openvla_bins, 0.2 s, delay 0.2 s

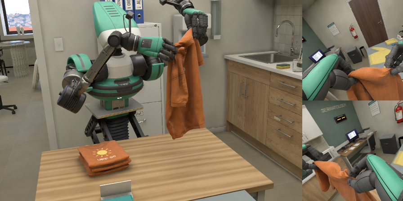R 82 -194 1201, 74 22 63, 64 6 -77, 1, tips 14 37 124, 21 51 125, 6 54 126, -13 55 123, -29 57 111. L 173 -260 1245, 5 99 -14, -46 15 87, 0, tips 14 -39 125, 21 -50 126, 3 -47 125, -12 -47 122, -28 -49 110. Base. Camera 641, -4 -96 -28

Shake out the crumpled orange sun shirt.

128 128 128 128 128 128 117 128 128 128 128 129 127 128 129 127 128 129 128 128 129 128 128 128 128 128 128 128 0 128 128 128 128 128 128 128 128 128 128 128 128 128 128 128 128 128 128
